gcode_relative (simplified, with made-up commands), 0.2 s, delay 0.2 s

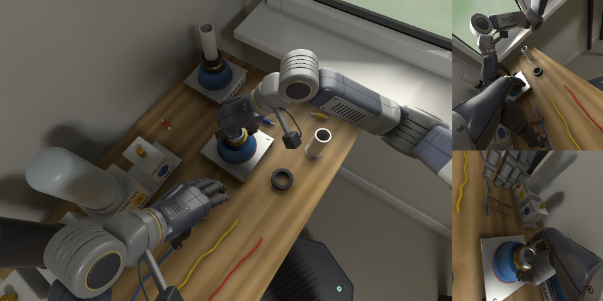R 482 -30 102, 14 -4 -99, 35 94 1, 39, tips 14 10 124, 15 84 126, 7 45 63, -10 42 56, -22 42 51. L 330 136 152, -3 -3 -100, -29 96 -2, 96, tips 15 19 119, 21 -113 120, 4 -113 121, -12 -114 118, -28 -111 98. Base. Camera 226 90 654, 38 -13 -91, -49 -87 -9

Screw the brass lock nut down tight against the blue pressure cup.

T1 G91 G1 X0.0 Y0.0 Z0.0 A0.0 B0.0 C0.0 S51.7
T1 M100 (middle) 0.0 -1.4 4.0
T1 M100 (ring) 0.0 -1.1 4.6
T1 M100 (little) 1.0 -1.3 2.8
